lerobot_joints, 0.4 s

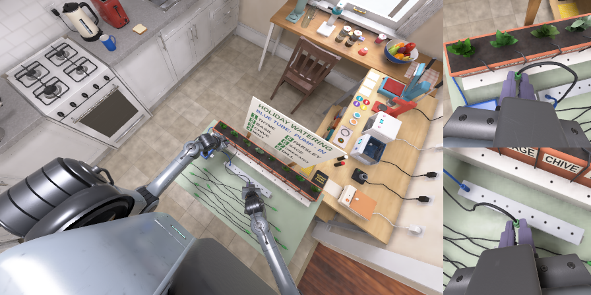R joints 0 28 -59 95 6 -44 27, 352 -58 1001, 47 26 -84, 53 -85 4, 10. L joints -12 2 1 98 -21 -52 -3, 464 195 1062, 53 -19 -83, -39 -92 -4, 10. Torso joints 786. Base. Camera 202 31 1891, 25 19 -95, 60 -80 0
{"right_j1.pos": 0.3, "right_j2.pos": 28.1, "right_j3.pos": -58.9, "right_j4.pos": 95.4, "right_j5.pos": 6.4, "right_j6.pos": -44.0, "right_j7.pos": 26.9, "right_grip.pos": 11, "left_j1.pos": -12.0, "left_j2.pos": 1.8, "left_j3.pos": 0.8, "left_j4.pos": 98.1, "left_j5.pos": -20.6, "left_j6.pos": -51.6, "left_j7.pos": -3.5, "left_grip.pos": 11, "t1.pos": 786.2, "forward.pos": 0.0, "left.pos": 0.0, "turn_left.pos": 0.0}

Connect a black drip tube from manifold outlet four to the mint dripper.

{"right_j1.pos": 1.6, "right_j2.pos": 24.5, "right_j3.pos": -57.7, "right_j4.pos": 86.7, "right_j5.pos": 6.8, "right_j6.pos": -34.8, "right_j7.pos": 28.7, "right_grip.pos": 0, "left_j1.pos": -7.8, "left_j2.pos": 1.9, "left_j3.pos": 1.5, "left_j4.pos": 80.5, "left_j5.pos": -17.9, "left_j6.pos": -35.5, "left_j7.pos": -5.4, "left_grip.pos": 0, "t1.pos": 786.3, "forward.pos": 0.0, "left.pos": 0.1, "turn_left.pos": 0.0}
